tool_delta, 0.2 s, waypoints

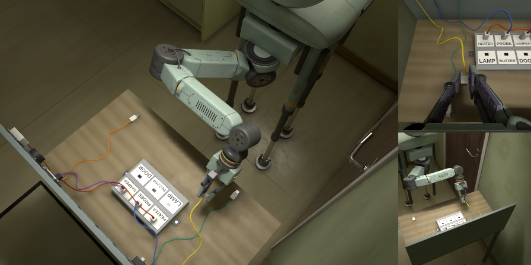R 58 1127 337, -38 83 -40, -72 0 69, 17. Camera 1250, 3 90 44, 100 -3 0

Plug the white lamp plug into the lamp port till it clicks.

R510529509500518500483
